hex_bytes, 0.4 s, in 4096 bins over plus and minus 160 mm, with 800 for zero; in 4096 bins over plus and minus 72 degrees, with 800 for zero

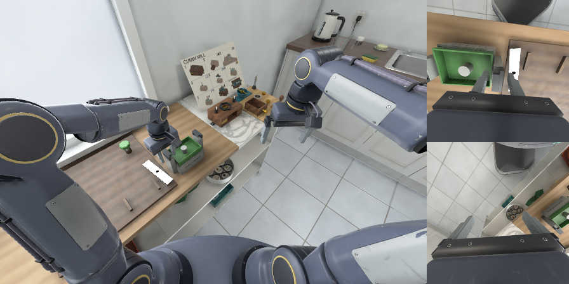R 214 377 341, 0 100 0, -100 0 -2, 110. L -183 535 392, -1 100 0, -70 -1 -71, 44. Base. Camera 642, 0 76 66, 100 0 0

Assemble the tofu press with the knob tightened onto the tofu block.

8008008008008008000008008008007FE803800FFF800800800
